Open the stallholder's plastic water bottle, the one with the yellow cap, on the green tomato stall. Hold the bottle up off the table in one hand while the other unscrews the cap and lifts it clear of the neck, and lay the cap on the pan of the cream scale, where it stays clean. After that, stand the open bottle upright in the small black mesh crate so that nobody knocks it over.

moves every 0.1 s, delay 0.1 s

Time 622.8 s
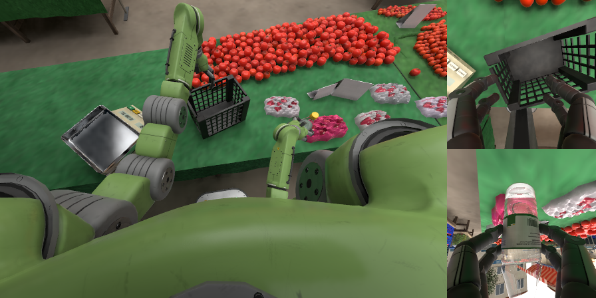C569 R601668345564560548440500580052t519466646i518533646m482532646r482466646e543639240 L474634383500600500599500514078t518547647i518453647m482453647r482547647e461588309

R455482518500484500500 L519485489500508500500i500512500m500512500r500488500
R453483517501483500500 L528478485500512500500t500499500i500501500m500501500r500499500
R453483515501483500500 L537473481500515500500t500490498i500515498m500515498r500485498
R453483513500483500500 L541469479500516500500t500498500i500502500m500502500r500498500
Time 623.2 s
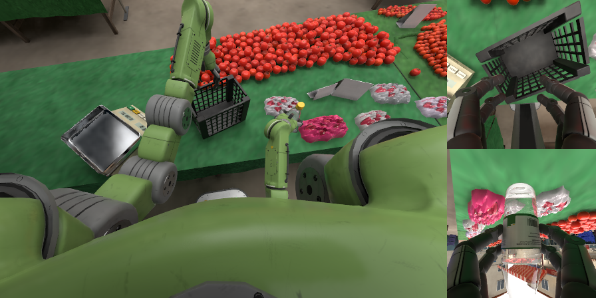C569 R582661353552560561424500565052t519466646i518533646m482532646r482466646e546638239 L483628378500600500600500500059t518538647i518463647m482463647r482537647e465585306

R453483511500483500500 L542468479500517500500t500491498i500512498m500512498r500488498
R452484510500482500500 L542469479500517500500t500501501i500498501m500498501r500503501
R452484508500482501500 L542469480499517499500
R452483506501482501500 L541469480499517499500
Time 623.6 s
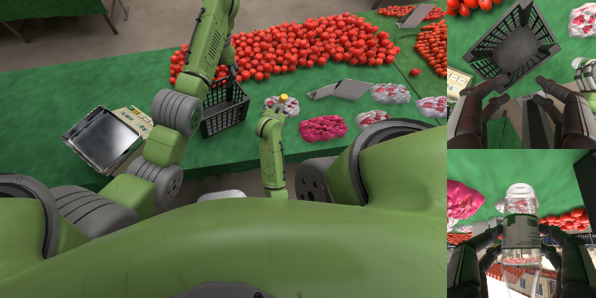C569 R562655358537560571411501545052t519466646i518533646m482532646r482466646e548637239 L501615370499600501597501476045t518531646i518471646m482471646r482530646e473576302

R452483504501483500500 L542471479500518500500t500501500r500502500
R453483502500483500500 L542475478500518500500i500499500m500499500
R456484500500484500500 L540483479500516499500
R461487498500486500500 L535489482500514499500
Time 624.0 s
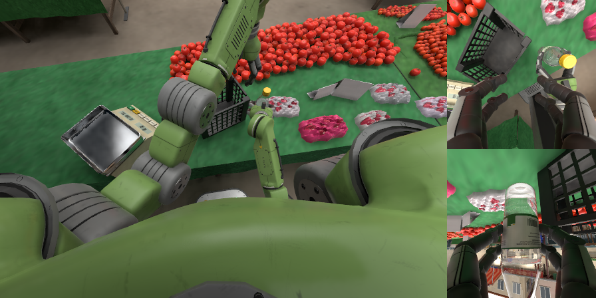C569 R543648361519560578403501523052t519466646i518533646m482532646r482466646e549637241 L519604362499600500588501452049t518533647i518468647m482468647r482533647e481566298

R471490496500489500500 L526495487500511500500e515499498
R481493496500493501500 L516498491500507500500e510502500
R490496497500496501500 L507500494500504499500e505503500
L501499497e501501501
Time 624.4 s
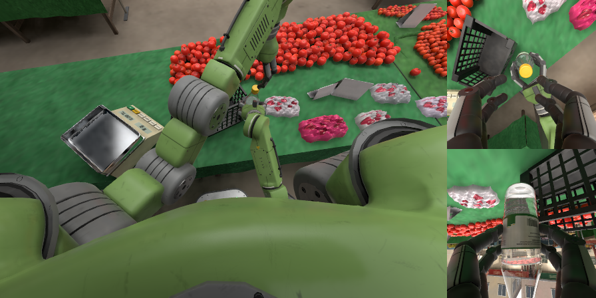C569 R532645360508560579401500510052t519466646i518533646m482532646r482466646e550636242 L529602358499600500580500441050t518533647i518467647m482467647r482533647e487563297

Le500501501
hold
hold
hold
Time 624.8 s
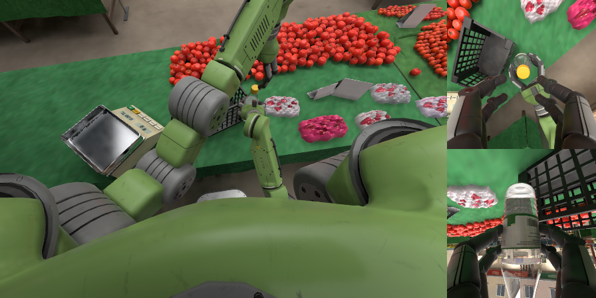C569 R532645360507560580400500509052t519466646i518533646m482532646r482466646e550636242 L529602357500600500580500440050t518533647i518467647m482467647r482533647e488564296

L499499498
R499498498 L498498497
hold
hold
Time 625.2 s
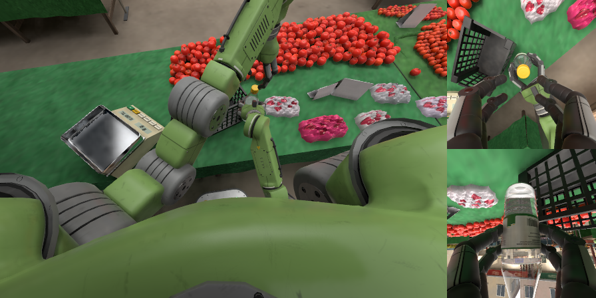C569 R532645360507560579400500509052t519466646i518533646m482532646r482466646e550636242 L529602357500600500580500440050t518533647i518467647m482467647r482533647e487564296

hold
Re501493497 L499502497t500498500i500503500m500503500r500498500
L499506497501500500500t500496499i500505499m500505499r500495499
L499511496502500500500t500489497i500516496m500516496r500484496
